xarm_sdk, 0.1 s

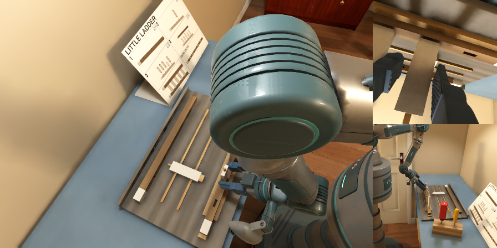R 408 201 104, 70 20 -68, -27 96 0, 46. Base. Camera 301 381 800, 41 -32 -85, -75 -66 -11
arm.set_servo_cartesian([407.8, 200.8, 103.7, -180.0, 47.1, -164.2])
arm.set_gripper_position(431)
base.move(0.0, 0.0, 0.0)

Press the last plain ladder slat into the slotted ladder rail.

arm.set_servo_cartesian([407.4, 201.4, 129.8, -180.6, 37.8, -165.2])
